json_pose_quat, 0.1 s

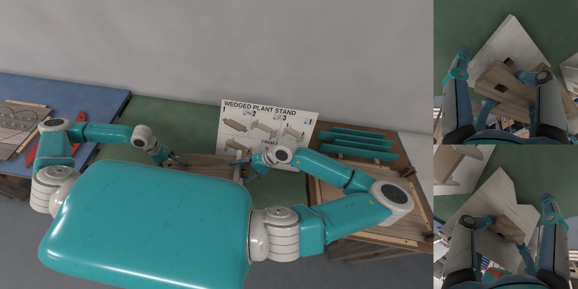R 318 -214 138, 0 49 -87, -100 0 0, 50, tips 0 -31 122, 75 0 122, 0 32 122, -75 0 122. L 320 115 63, -3 -44 -90, 100 -2 -2, 49, tips 0 31 122, 75 0 122, 0 -32 122, -75 0 122. Base. Camera -87 -145 878, 57 8 -82, 18 -98 2
{"right": {"position": [0.318, -0.214, 0.138], "rotation": [0.179, -0.685, 0.683, 0.180], "gripper": 0.050, "thumb": [0.000, -0.031, 0.122], "index": [0.075, 0.000, 0.122], "middle": [0.000, 0.032, 0.122], "ring": [-0.075, 0.000, 0.122]}, "left": {"position": [0.320, 0.115, 0.063], "rotation": [0.153, 0.694, 0.683, -0.170], "gripper": 0.049, "thumb": [0.000, 0.031, 0.122], "index": [0.075, 0.000, 0.122], "middle": [0.000, -0.032, 0.122], "ring": [-0.075, 0.000, 0.122]}, "base": [0.000, 0.000, 0.000]}

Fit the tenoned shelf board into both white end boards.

{"right": {"position": [0.318, -0.220, 0.135], "rotation": [0.179, -0.683, 0.685, 0.180], "gripper": 0.035, "thumb": [0.000, -0.005, 0.110], "middle": [0.000, -0.003, 0.104]}, "left": {"position": [0.322, 0.107, 0.047], "rotation": [0.150, 0.697, 0.681, -0.167], "gripper": 0.035, "thumb": [0.000, 0.007, 0.112], "index": [0.076, 0.000, 0.122], "middle": [0.000, 0.003, 0.104]}}
